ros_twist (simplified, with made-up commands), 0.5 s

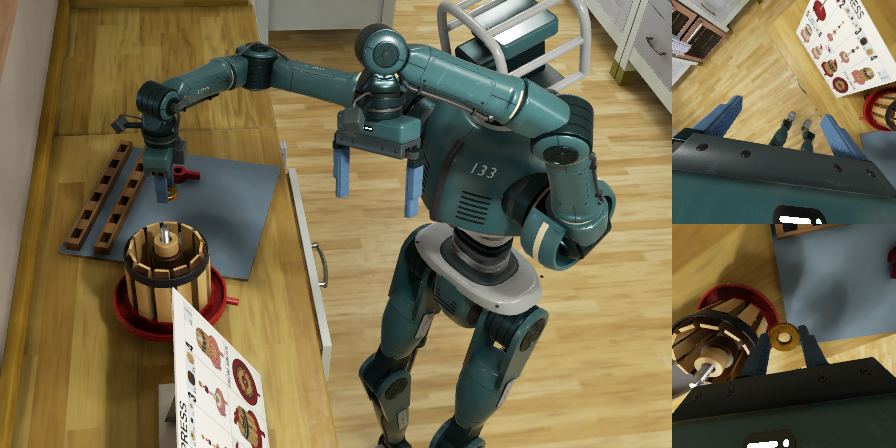R 502 -400 1151, 0 0 -100, -69 -72 0, 40. L 459 126 1473, 18 30 -94, 20 -94 -26, 110. Base. Camera 1128 751 2239, -51 -54 -67, -76 64 7

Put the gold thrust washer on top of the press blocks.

right_twist: {linear: {x: 0.159, y: 0.136, z: 0.096}, angular: {x: 0.00, y: 0.01, z: -0.53}}
right_gripper: {position: 0.030}
left_twist: {linear: {x: 0.000, y: 0.000, z: 0.000}, angular: {x: 0.00, y: 0.00, z: 0.00}}
left_gripper: {position: 0.110}
cmd_vel: {linear: {x: 0.000, y: 0.000}, angular: {z: 0.000}}
